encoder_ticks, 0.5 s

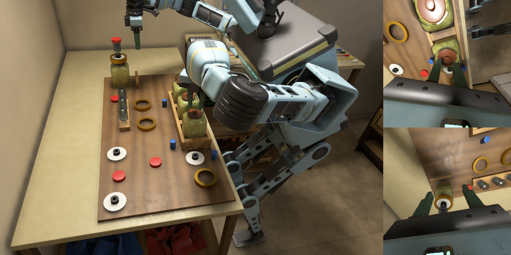R joints 135 52 -84 87 98 -107 38, 546 -343 235, 1 0 -100, 1 100 0, 70. L joints 141 27 -93 121 -71 87 -26, 379 69 176, 0 1 -100, -88 48 0, 27. Torso joints 356. Base. Camera 595 833 735, -20 -74 -64, -97 22 5
3580,2639,1096,3041,3165,828,2475,70,3653,2354,991,3422,1236,3035,1753,27,356,0,0,2048

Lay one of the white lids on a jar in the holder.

3580,2639,1095,3040,3164,828,2475,70,3669,2498,978,3466,1243,3058,1882,38,356,0,0,2048
